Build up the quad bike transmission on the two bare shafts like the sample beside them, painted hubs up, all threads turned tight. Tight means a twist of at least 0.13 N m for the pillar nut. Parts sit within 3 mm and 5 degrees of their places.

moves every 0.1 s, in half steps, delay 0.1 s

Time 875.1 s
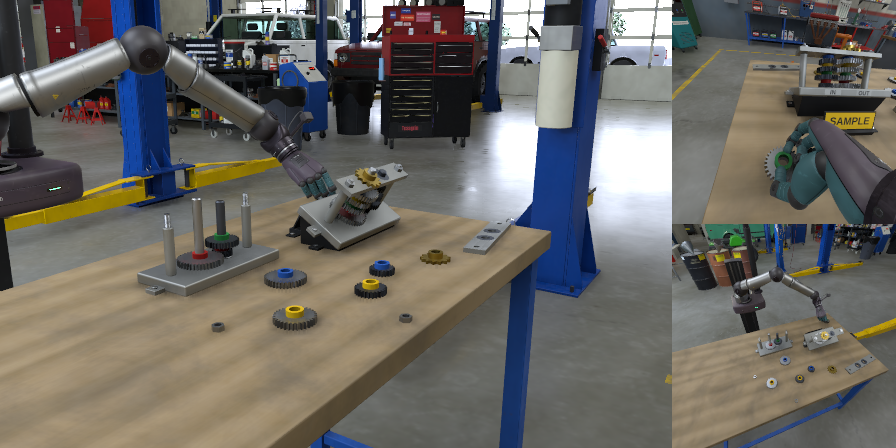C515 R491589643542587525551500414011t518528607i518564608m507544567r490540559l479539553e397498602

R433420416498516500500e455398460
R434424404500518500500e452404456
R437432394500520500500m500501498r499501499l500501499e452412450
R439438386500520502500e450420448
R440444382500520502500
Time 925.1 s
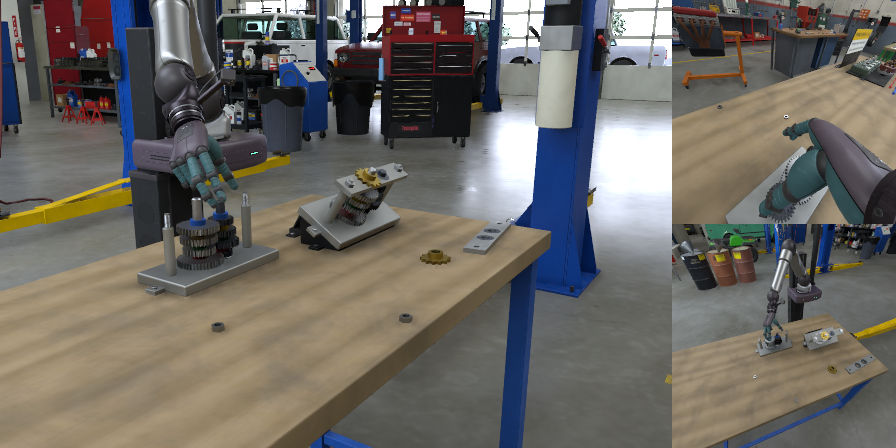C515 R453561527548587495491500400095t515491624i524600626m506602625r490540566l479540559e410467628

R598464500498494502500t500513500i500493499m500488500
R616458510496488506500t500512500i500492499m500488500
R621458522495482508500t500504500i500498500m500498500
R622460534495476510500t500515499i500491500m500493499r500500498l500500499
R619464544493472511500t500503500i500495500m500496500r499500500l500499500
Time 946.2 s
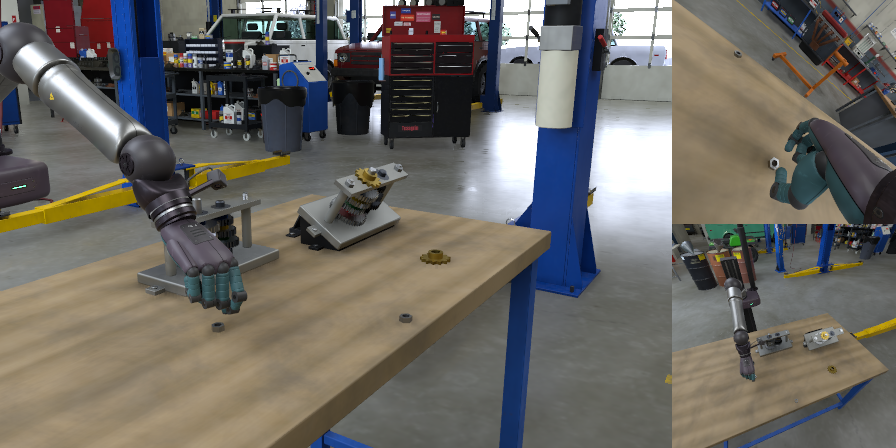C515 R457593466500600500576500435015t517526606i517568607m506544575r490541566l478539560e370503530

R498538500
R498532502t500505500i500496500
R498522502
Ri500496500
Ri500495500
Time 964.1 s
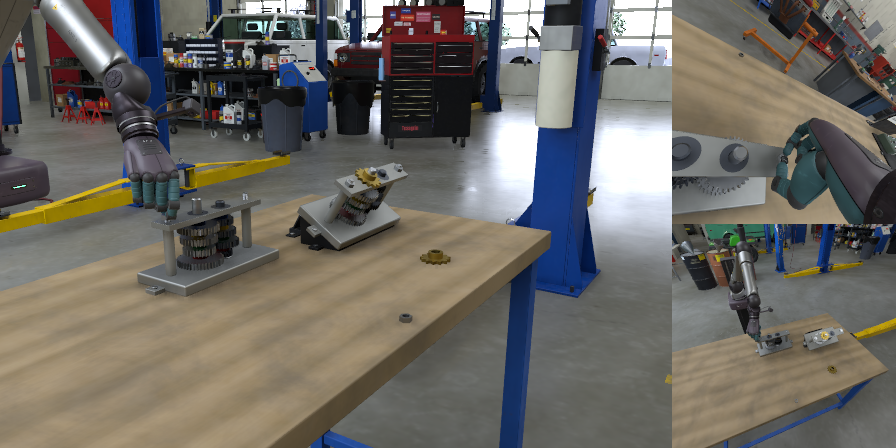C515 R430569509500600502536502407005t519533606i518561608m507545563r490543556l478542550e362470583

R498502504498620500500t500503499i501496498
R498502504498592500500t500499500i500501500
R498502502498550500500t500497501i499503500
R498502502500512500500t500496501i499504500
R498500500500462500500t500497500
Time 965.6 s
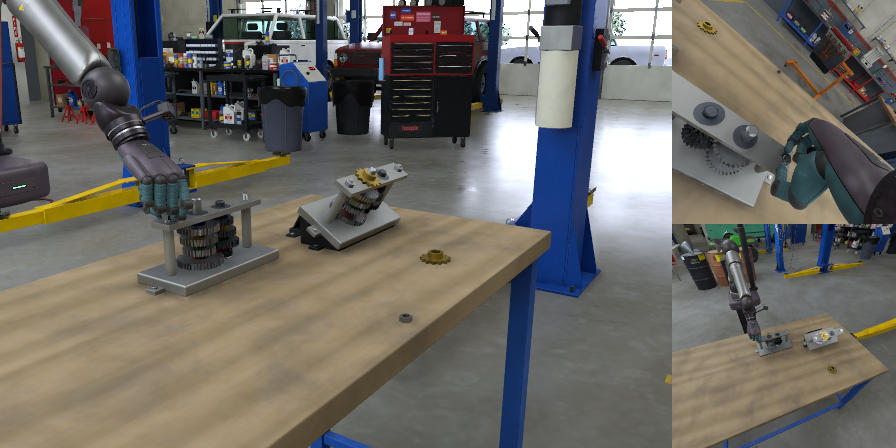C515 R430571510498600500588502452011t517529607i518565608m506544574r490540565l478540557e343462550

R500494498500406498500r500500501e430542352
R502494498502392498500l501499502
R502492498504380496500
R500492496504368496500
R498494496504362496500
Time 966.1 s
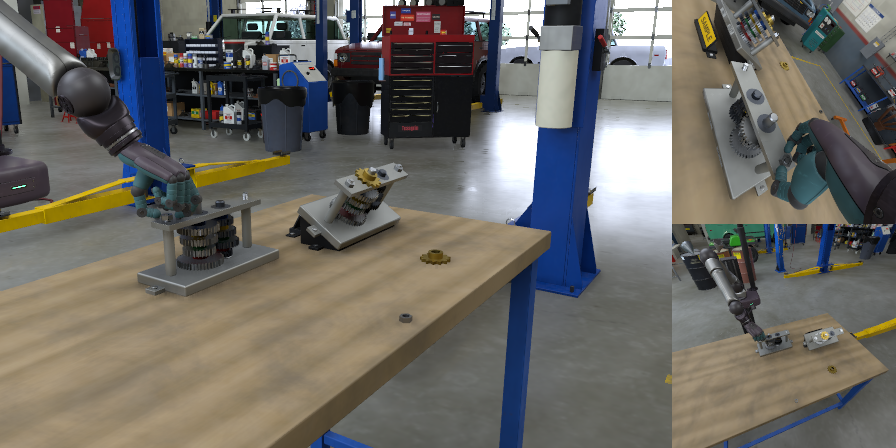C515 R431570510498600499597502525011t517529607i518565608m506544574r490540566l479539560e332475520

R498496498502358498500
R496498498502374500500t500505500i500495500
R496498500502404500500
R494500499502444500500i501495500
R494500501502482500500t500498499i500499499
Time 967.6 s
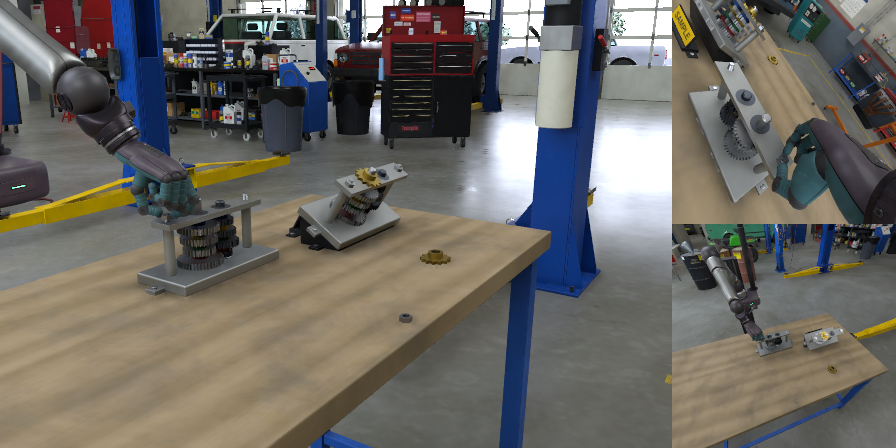C515 R430570509499600500598501479005t518532606i518562608m506544566r491540559l479540554e339463541

R496500504500586498500e576488649
R496500504498584500500t500508497m500501498l500501499e576504647
R498500504498582500500
R498500504498590500500r500501499l500501499e576536639
R498500502498604500500
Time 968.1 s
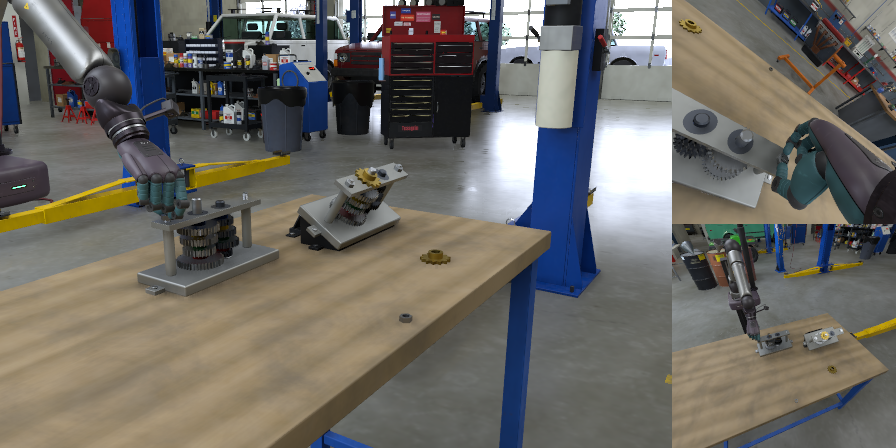C515 R430570509500600501568501426006t518532606i518561608m506545563r490541557l479541552e354464570

R498500502498618502500
R498500504498630502500r500501499l500501500
R498500504498628502500t500505498i501494497
R500500504498602500500t500501500i500499500r500499500l500499500
R500500502498570500500t500498500i500502500r500499500l500499500
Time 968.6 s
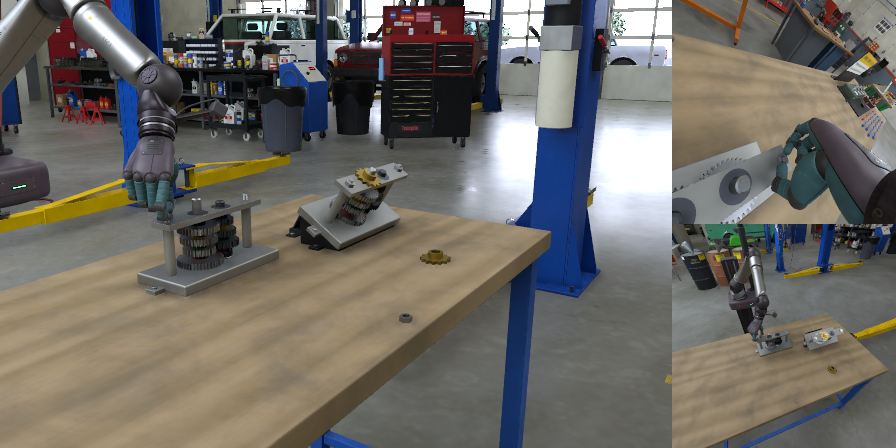C515 R429570510500600501489501401006t518532606i518561608m506545563r490542556l478542551e370480589

R498500502498538500500t500496500i499504500
Ri500503500
Ri500502500
Ri500501500m500499504r500499504l501499502
Rm500500506r500499503l501499505
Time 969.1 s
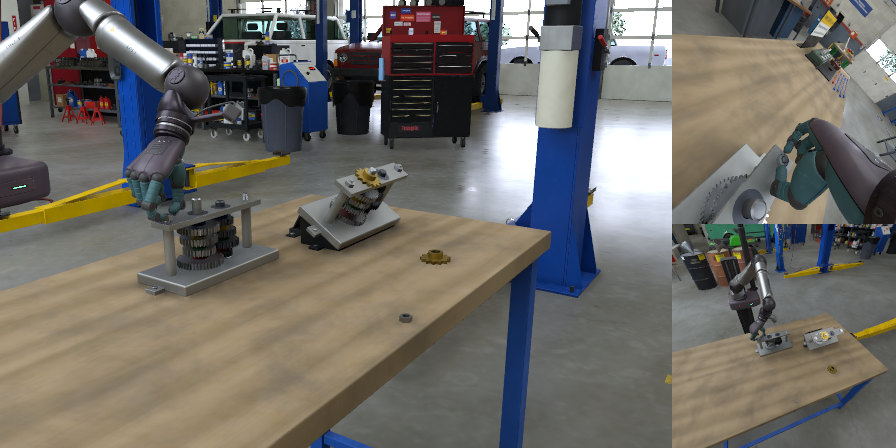C515 R429570510500600500466500406012t518528606i518565608m506545563r490541556l478541551e373484590

Rm500500506r500499507l501499504
R498498500500492500500m500500506
R498498500500482500500m500499505l500500502
R498498498500446500500m500499504r500500502
R496498496500408500500t499500501r500500502l500500502
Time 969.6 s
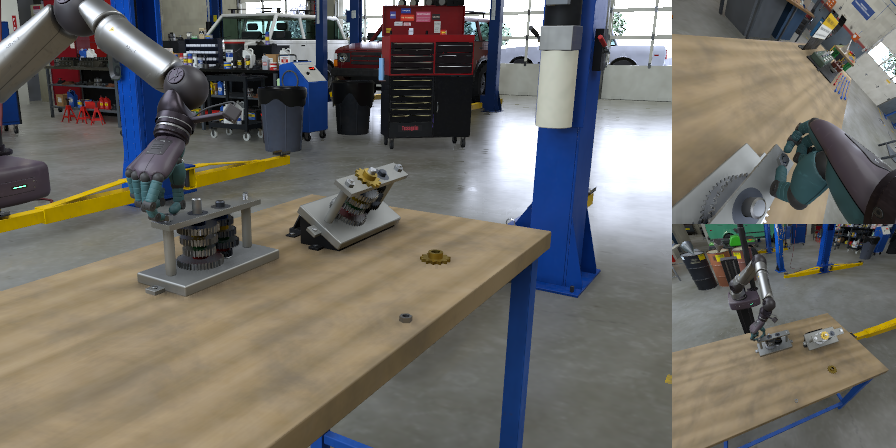C515 R430570510500600500472500404011t518528606i518565608m506543573r490540564l478540556e371481590

R496498498502376500500l500500502
R496500498500364500500
R498498500500374498500r500500501l500500502
R500496500498390498500
R500494500498406498500l501500501e421458365
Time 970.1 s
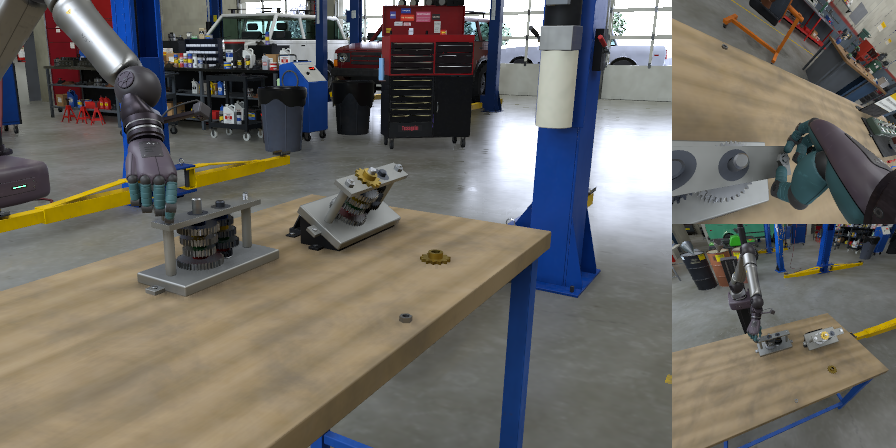C515 R429571509498600501554502416011t517528607i518565608m506543574r490540566l478539559e355464572

R500492500498412498500e424476361
R500494498500416496500e422492355
R500492496500418496500
R500492496500418498500e428524357
R500494498500406498500e428544351
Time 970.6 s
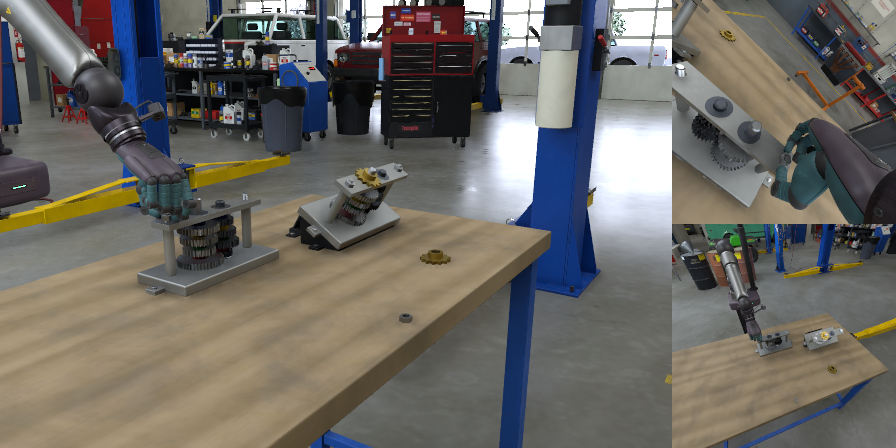C515 R430571510498600500593501464011t517528607i518565608m506543574r490540566l479540560e340463543

R500494500502392498500
R500494498504378498500
R500492496504366496500
R498494496504360496500
R498496498502358498500t500501500i500498500
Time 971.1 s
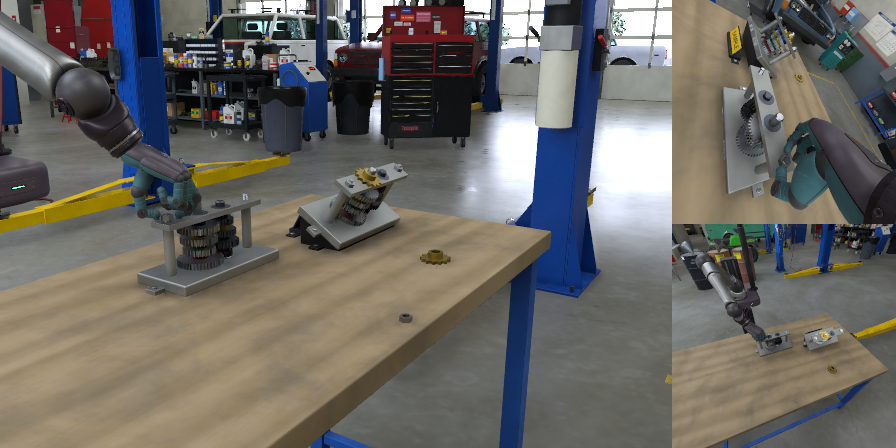C515 R431570510499600499589502546011t517528607i518565608m506543574r490540566l479540560e333481515

R496498498502376500500t500505500i500495500
R496498500502406500500i500495500
Ri500495500
R494500499502486500500t500499499i500498499
R494500499502534502500t501501498i501495497m500500499r500501498l500500499
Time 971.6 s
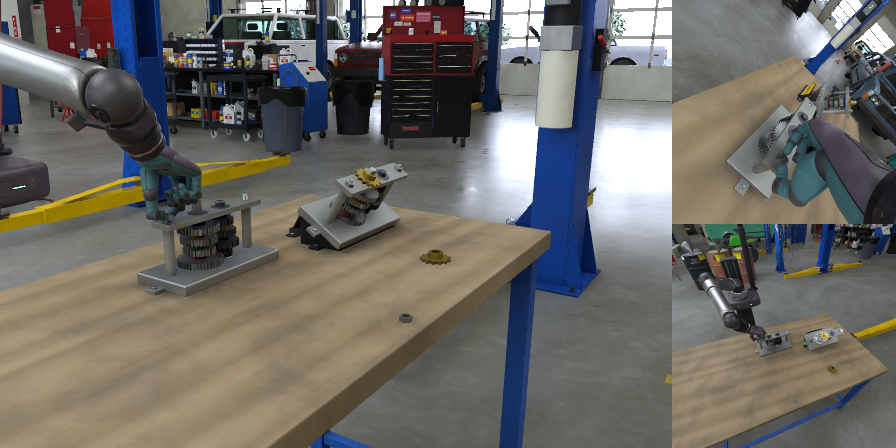C515 R431570510501600500538500593006t517532607i518562609m506543574r490540566l479540560e342495509

R496500500500582500500m500500497r500500497l500500497
R496498498500618500500t501504498i501494497
R494500497500636498500m500500497r500500497
R494500499500644498500t500505498i501493497m500500497r500500497l500500498
R494502499500644498500t500506498m500500497l500500498
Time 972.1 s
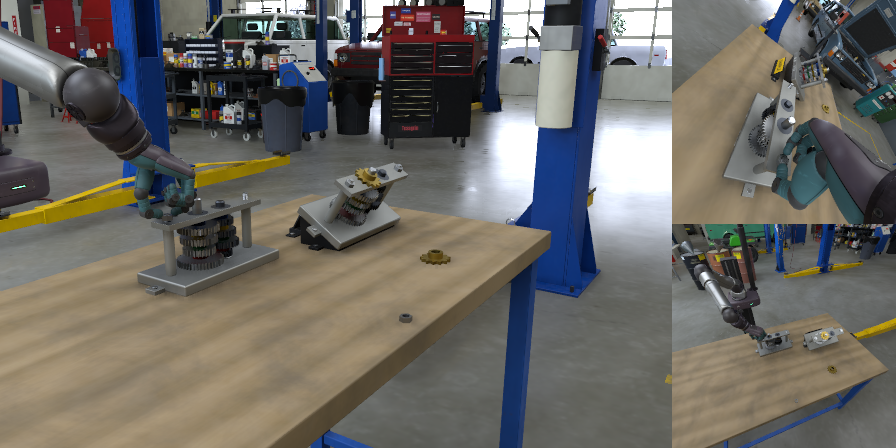C515 R431570509499600499587501550006t518532606i518561608m506543570r490540563l479540557e331477517

R494502501500632498500i502492497m500500497r500501497l500501498
R494502499500614498500t501507497m500500497l500501498
R494500499500598498500i502491496r500501498l500501498
R494502501500588498500t502508497i501490496m500501498r500501498l500501498e572470649
R496502502500584498500e572488647
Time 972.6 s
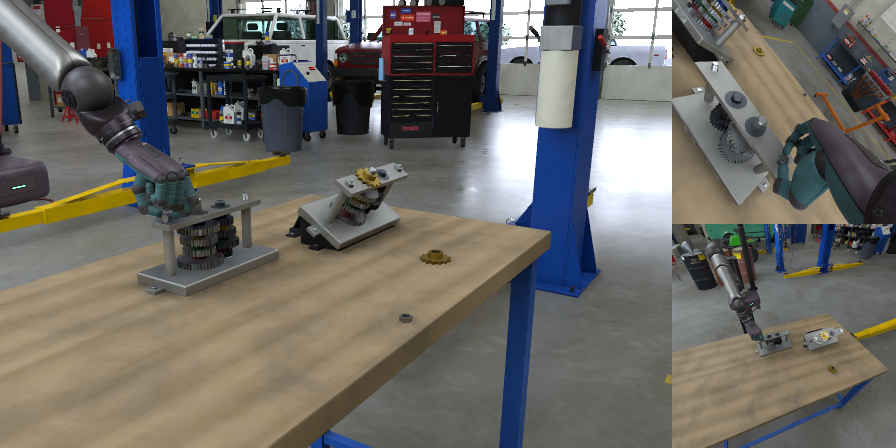C515 R430570509499600500594501467006t516532606i519561608m506543566r490541559l478541553e342462548

R496502502500584498500i501490495m500501498r499501498l500501498e572504643
R496502502498584498500e573518637
R496502502498592500500
R496502502498606500500t503509496m500501499r500501499
R496500502498620500500
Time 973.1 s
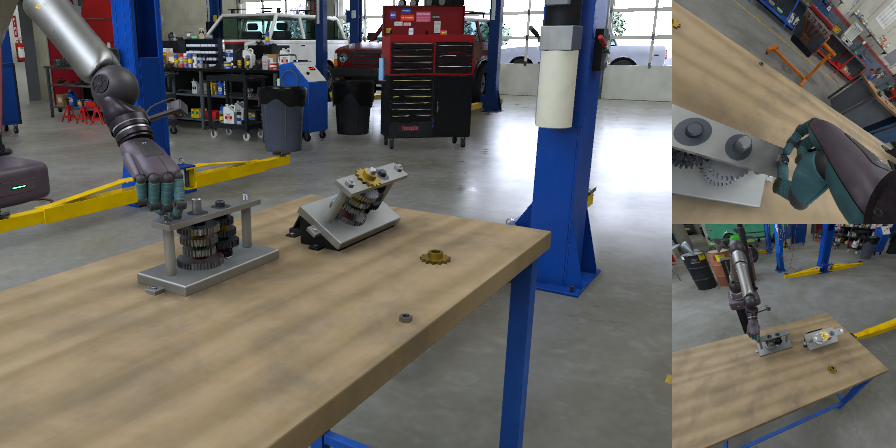C515 R430570509500600501557501418006t517532606i518561608m506544564r490542557l478542551e357466576

R496500502498632500500
R498500504498628500500t500505498i501494498
R498500504498602500500t499501500i500499500
R498500502498566500500t500498500i500502500
R498502502498526500500t500496502i500503500
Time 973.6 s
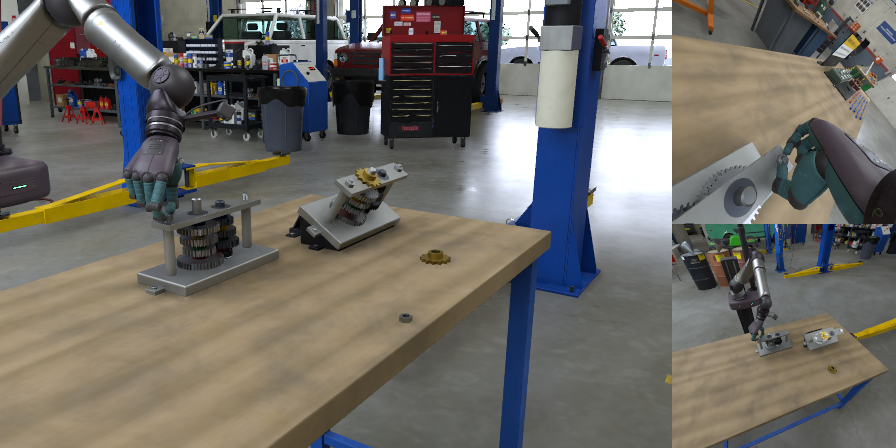C515 R430570510500600500477500403007t517532606i518562608m506545563r490543556l478542551e372482590

R496502500500484500500t500496501
R498498498500434500500t500498500
R496496498500392500500t500500499i500501500m500499503r500498502l500499502
R496498498500368500500m500499506r500499504
R496500500500366498500r500497505l501498505
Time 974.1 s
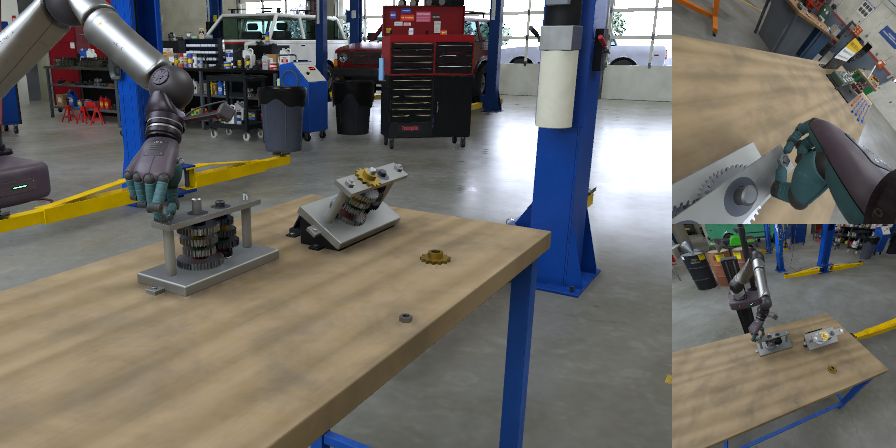C515 R430570510499600501510501401012t517528607i518565608m506545565r490542557l478541552e364472586

R500498500498382498500m500500506r500499506l501499503
R500494500498400496500m500499505
R502492500498410496500m500499505r500501503l501499503e422468361
R500492498500416498500r500500502e422484355
R500492496500416498500r500500502e422500353
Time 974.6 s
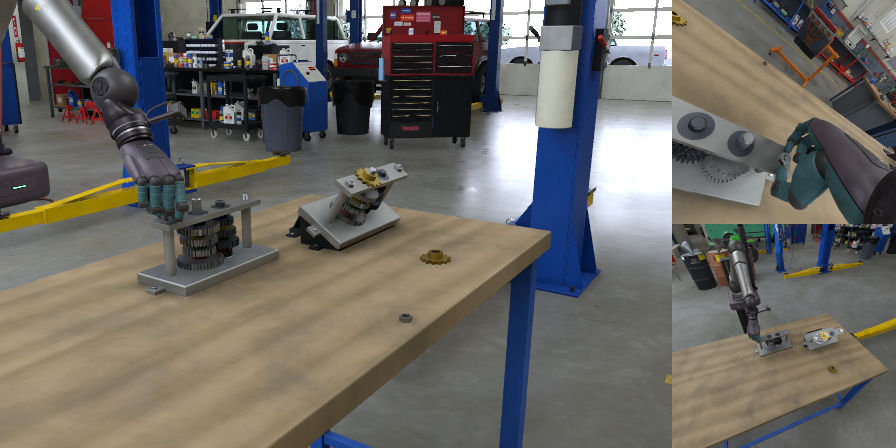C515 R430571510499600500579501438011t517528607i518565608m506543574r490540564l479539557e347462558

R500492496500418498500l500500502e426516355
R500494498500412498500e426534351
R500494498502398498500
R500494498502386496500e441582344
R500492496504372496500
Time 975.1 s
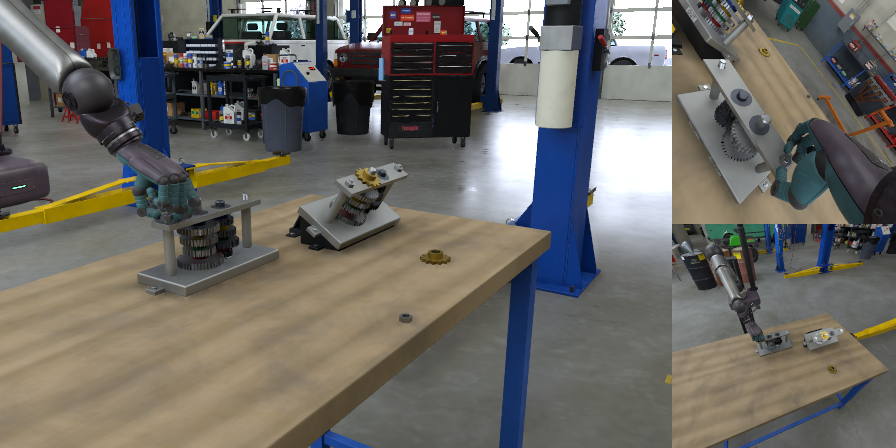C515 R430571510497600499600503500011t517528607i518565608m506543574r490540566l479539559e333470527

R500492496504364496500
R498494498504360498500
R496498498502364498500t500505500i500495500
R496500498502392500500
R496500500502424500500i500495500
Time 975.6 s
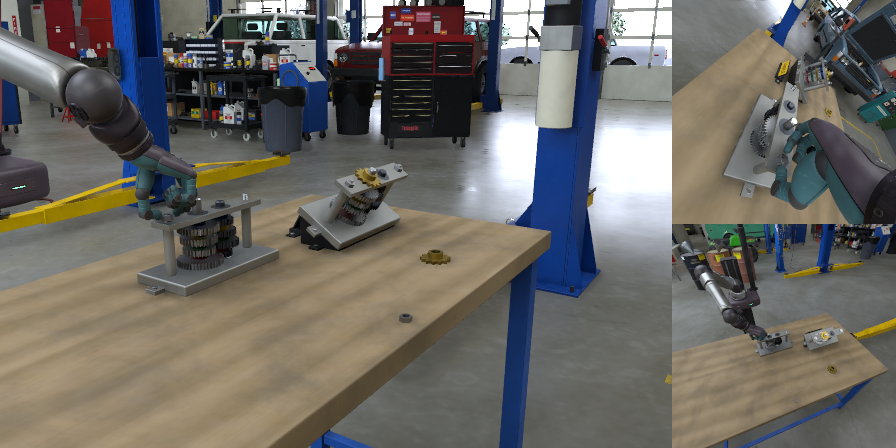C515 R431570510500600499557501582008t517530607i518563608m506543574r490540566l479539559e339492510

R494498499502458502500t500501500i500499500
Rt500500498i501496497m500500499l500500499
R496500500t501504497i502492496m500500497r500500497l500500497
Rt501507496i502490495l501500497
Rm500500497r500500497
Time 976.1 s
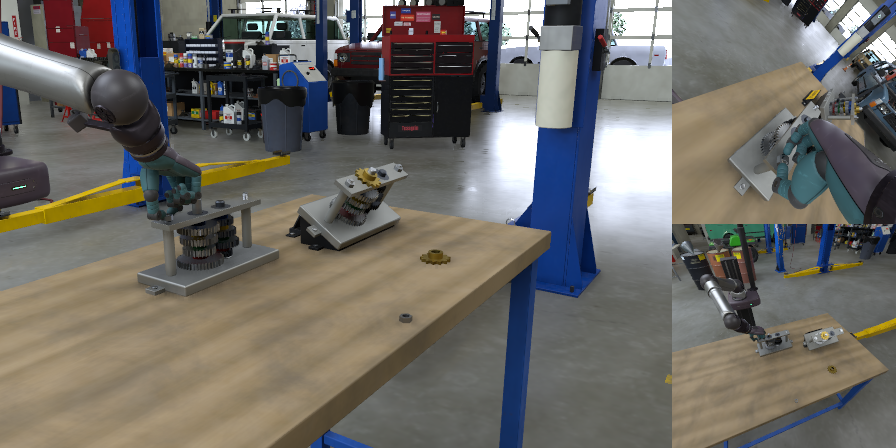C515 R431570510500600500534500594005t517532606i518561608m506543572r490540564l479539558e344496510

Rt501509497i501490496m500500497r500500497l501501498
R498500500500506500500m500500497l500500498
R498500498500514500500m500500497r500500497l500500498
R498500498500544498500t502508496i502490495m500500497r500500497l500500498
R498502498500586498500
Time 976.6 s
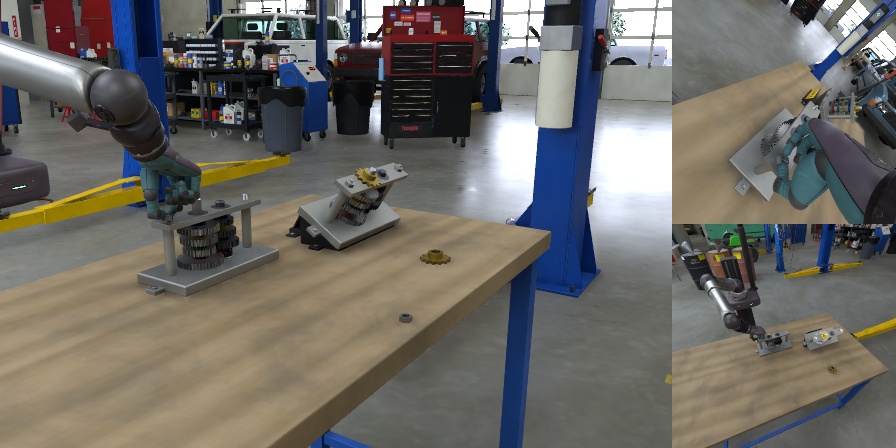C515 R431570510499600500538500592005t517533606i518560608m506543568r490540560l479539554e342495510

R496502498500620498500m500500497r500501497l500501498
R494502497500638500500
R494502499500642500500
R494504499500644500500i501491495m500501498r500501499l500501499
R494502499500632498500
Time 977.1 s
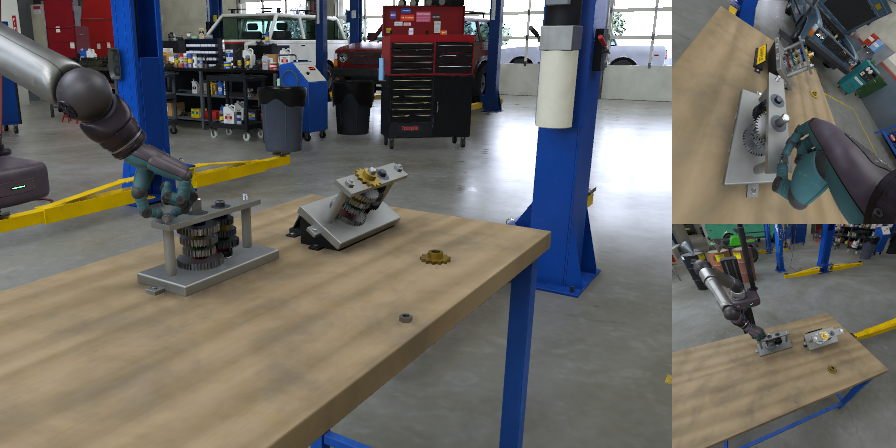C515 R431570509498600500595502530005t517533606i518560608m506543564r490541557l479540552e332473523

R494502499500612496500
R494502499500596496500m500501499r499501499l500501499
R494502501500588498500e572470647
R496502502498584498500e576486649
R496502502498582500500e574502645
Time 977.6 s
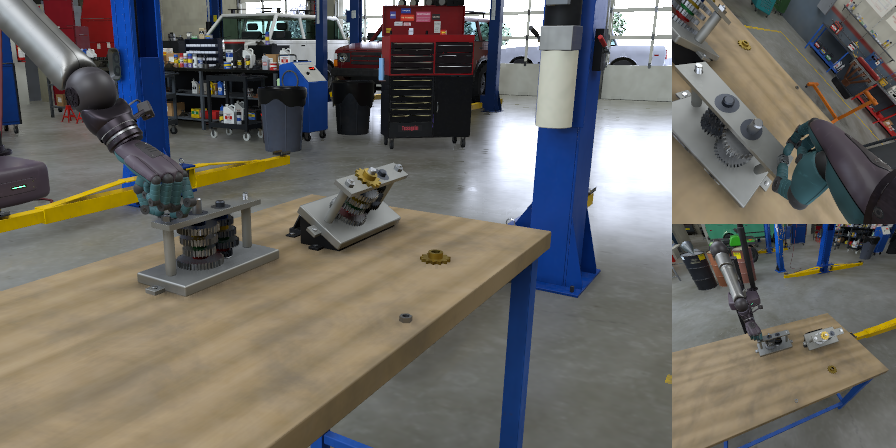C515 R430570509499600501589501455006t518533606i518561607m506545562r490542556l478542551e345462553

R496502502498582500500e572518639
R496502502500592500500
R496502502500606500500
R496500502498620500500e585574628
R496500502498632500500
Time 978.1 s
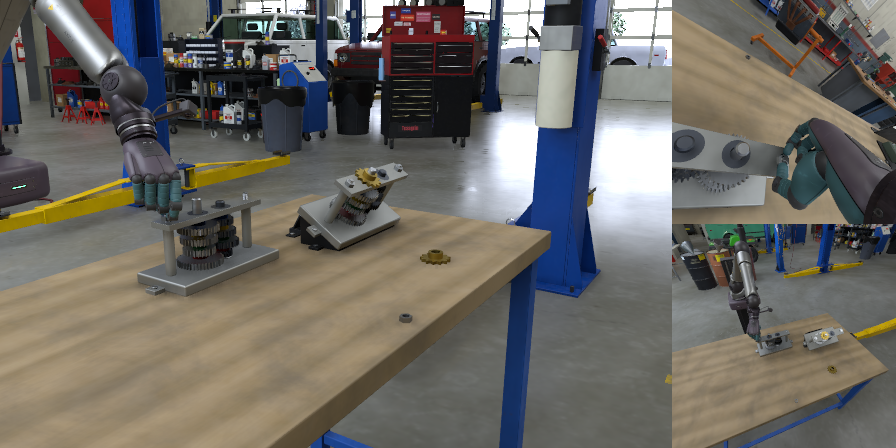C515 R430570509500600502543502410006t518533606i518561607m506545562r490542556l478542551e361469581

R498500504496626500500t500505498i501494498
R498500504498602500500t500501500i500499500
R498502502498566502500t500498500i500502500
R498502502500526502500t501496501i500504499
R496502500500484500500t501496501
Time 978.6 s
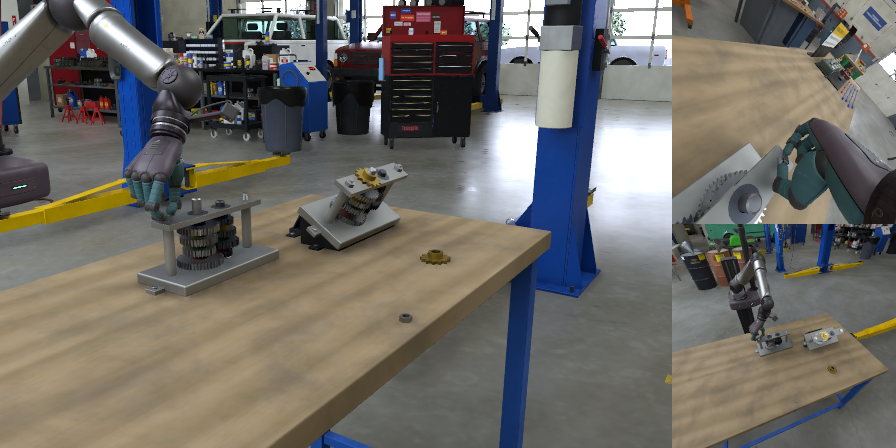C515 R430570510500600500471500404007t517532606i518561608m506545562r490542556l478542551e372483589

R496498500500434500500t500498500m500500501
R496496498500392500500m500499505r500498503l500499501
R496498498500368500500i500501501m500499506r500498506l501498505
R498500498500366498500m500500506r500499505l500498504
R500498500500382498500m500500506r500500503l501498506
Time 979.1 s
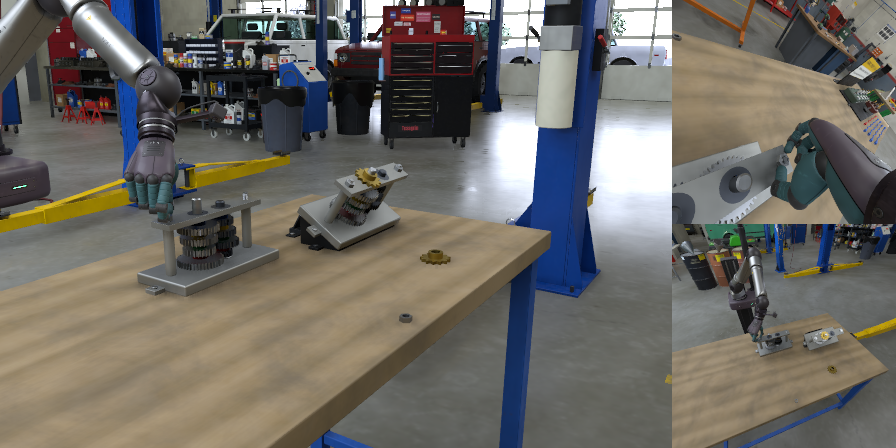C515 R429571509499600501530501405011t518529606i518565607m506544567r490540560l478540554e360468580

R500494500498398496500m500500505r500501504
R500492500498410496500i499500500m500499504l501499504e423468365
R500492500498416498500r500500502e424484361
R500494498500418498500r500500502e424502357
R500492498500418498500e426516355
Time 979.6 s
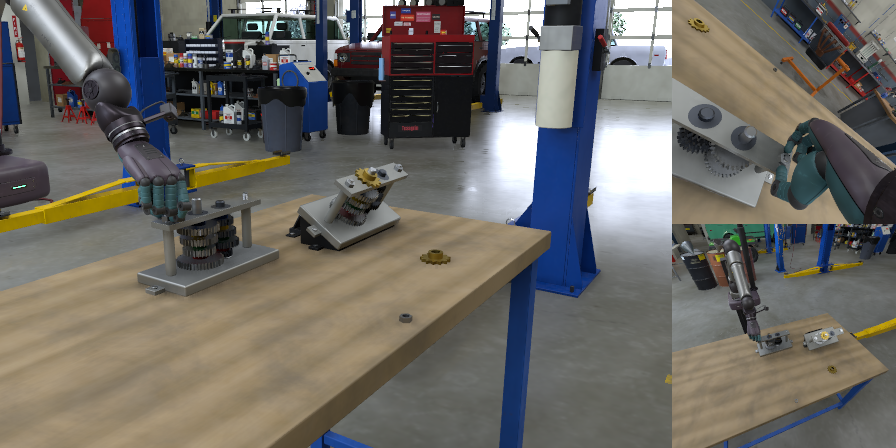C515 R430571510498600500585502448011t518529606i517565608m506543574r490541565l479539559e344462552

R500494498500412498500r500500501e426534351
R500494498502398498500e429558343
R502494498502384498500
R502492496504372496500
R500492496504364496500
